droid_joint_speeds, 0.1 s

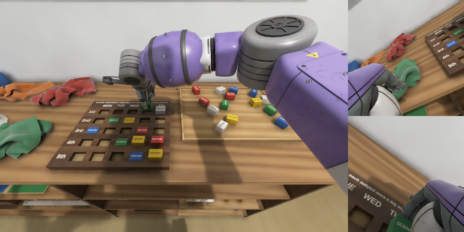R joints 133 10 -107 81 64 -73 90, 628 26 873, -1 0 -100, 98 -21 -1, 25, tips 15 25 124, 23 64 126, 6 66 125, -10 42 56. L joints 8 57 78 124 84 -108 2, 300 474 993, 0 0 -100, -100 0 0, 96, tips 15 12 123, 21 -106 124, 4 -106 125, -13 -107 122. Torso joints 324. Base. Head -10 44. Camera 194 -14 1208, 70 -13 -70, -18 -98 0

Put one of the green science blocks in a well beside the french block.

[-0.03, -0.01, 0.00, -0.02, -0.02, 0.01, 0.01, 0.89, 0.000, 0.000, 0.000, 0.000, 0.000, 0.000, 0.000, 0.000, 0.000, 0.000, 0.000, 0.000, 0.00, 0.00, 0.01, 0.01, 0.00, -0.01, 0.01, 0.00, 0.000, 0.000, 0.000, 0.000, 0.000, 0.000, 0.000, 0.000, 0.000, 0.000, 0.000, 0.000, 0.000, 0.000, 0.000, 0.00, 0.00, 0.00]
